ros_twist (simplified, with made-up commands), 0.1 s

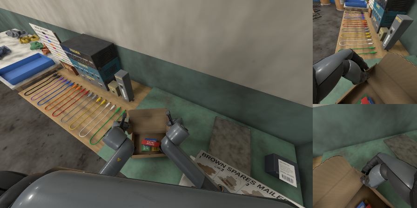R 449 -30 980, 33 54 -78, 55 -78 -30, 3, tips 17 37 123, 24 57 125, 6 56 124, -13 54 121. L 404 211 984, 50 -40 -77, -25 -92 31, 3, tips 17 -36 123, 24 -56 125, 6 -56 124, -13 -54 121. Base. Camera 124 9 1590, 60 7 -80, 12 -99 0

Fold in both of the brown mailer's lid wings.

right_twist: {linear: {x: -0.010, y: -0.043, z: 0.001}, angular: {x: -0.05, y: 0.00, z: 0.89}}
right_gripper: {position: 0.003}
right_thumb: {thumb_x: 0.000, thumb_y: -0.018, thumb_z: 0.002}
right_index: {index_x: 0.000, index_y: 0.000, index_z: 0.000}
right_middle: {middle_x: 0.000, middle_y: 0.000, middle_z: 0.000}
right_ring: {ring_x: -0.001, ring_y: 0.015, ring_z: 0.004}
left_twist: {linear: {x: -0.023, y: 0.034, z: 0.001}, angular: {x: 0.06, y: 0.07, z: -0.89}}
left_gripper: {position: 0.003}
left_thumb: {thumb_x: 0.000, thumb_y: 0.000, thumb_z: 0.000}
left_index: {index_x: 0.000, index_y: 0.000, index_z: 0.000}
left_middle: {middle_x: 0.000, middle_y: -0.012, middle_z: 0.001}
left_ring: {ring_x: -0.001, ring_y: -0.012, ring_z: 0.001}
cmd_vel: {linear: {x: 0.000, y: 0.000}, angular: {z: 0.00}}
